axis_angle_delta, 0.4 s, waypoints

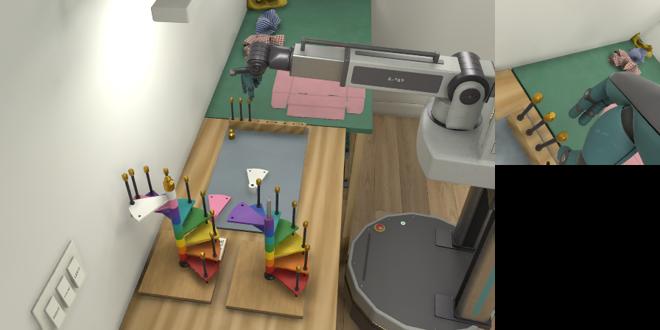R 726 -20 986, -1 3 -100, 49 -87 -3, 36, tips 15 22 122, 24 73 123, 6 73 123, -9 31 79, -18 32 70. Base. Camera 290 1380 1966, 23 -71 -67, -96 -27 -4

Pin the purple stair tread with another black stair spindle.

position: 0.0 0.1 -0.7; gripper: 3.2; thumb: 0.0 0.3 0.0; index: 0.0 -0.3 0.0; middle: 0.0 -0.4 0.0; ring: 0.0 0.0 -0.1; little: 0.0 0.0 0.0
base: 0.0 0.0 0.0
